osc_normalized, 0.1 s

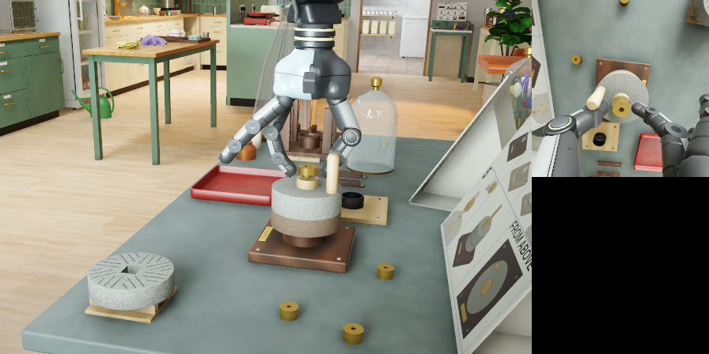R 692 17 943, 0 -1 -100, -98 21 0, 37, tips 0 -31 176, 30 124 157, 0 29 178, -30 125 157. Camera 588 -850 1190, 4 95 -30, 100 -4 2

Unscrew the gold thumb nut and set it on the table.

[-0.004, 0.004, -0.002, 0.010, 0.006, 0.025, 0.72, 0.000, 0.020, 0.000, 0.000, 0.000, 0.000, 0.000, -0.020, 0.000, 0.000, 0.000, 0.000]
